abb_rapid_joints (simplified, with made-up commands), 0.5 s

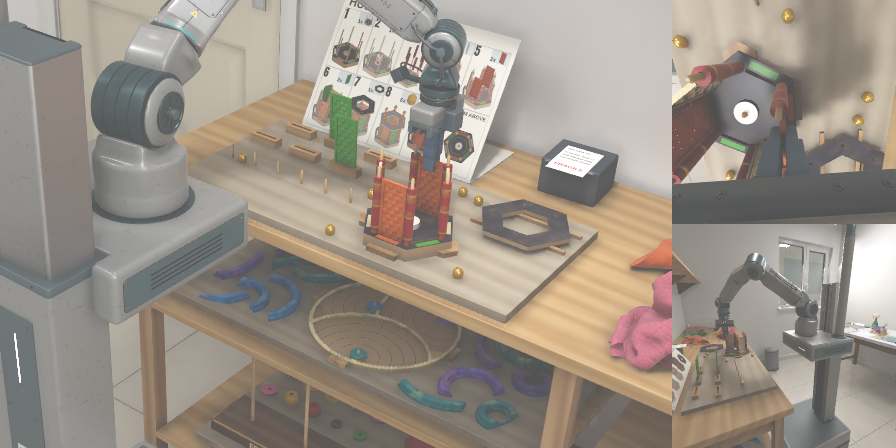R joints -8 54 -54 98 52 56 24, 530 -249 142, -1 0 -100, 100 0 -1, 4. Torso joints 586. Base. Camera -1044 -1118 1027, 72 49 -50, 58 -81 5
MoveAbsJ [-8.4,54.0,-54.0,98.5,51.7,56.3,24.0], v10, fine, tool0;
g_MoveTo 4.0;
Set_torso [585.6];
Set_base [0.0,0.0,0.0];

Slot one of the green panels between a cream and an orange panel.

MoveAbsJ [-8.7,53.6,-54.2,98.8,51.5,55.9,24.0], v10, fine, tool0;
g_MoveTo 28.0;
Set_base [0.2,0.0,0.0];
